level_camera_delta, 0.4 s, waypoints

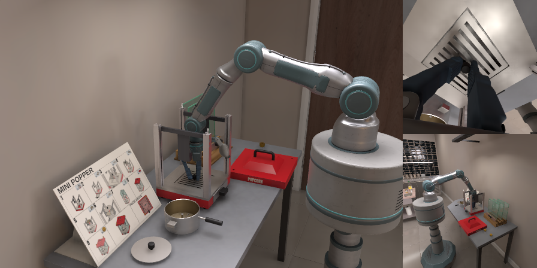R -22 886 1613, 1 100 0, 99 -1 10, 16. Base. Camera 959, 0 39 92, 100 0 0

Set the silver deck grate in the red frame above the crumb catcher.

R500500500500500500511 B500500500
